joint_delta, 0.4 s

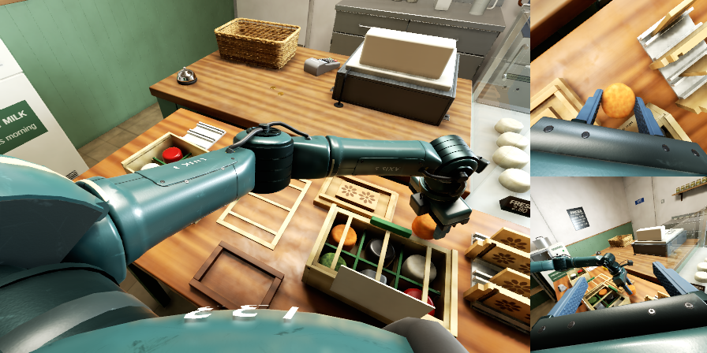R joints -3 38 47 120 -66 79 -36, 379 -344 1208, 63 78 -7, 77 -63 -5, 110. L joints 70 -5 -81 55 -115 68 10, 557 -114 925, 21 -25 -95, -76 -65 0, 52. Torso joints 470. Base. Head 30 46. Camera 99 40 1399, 60 35 -72, 50 -87 0

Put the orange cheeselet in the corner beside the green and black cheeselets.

L553631542692571590455497 B500500500
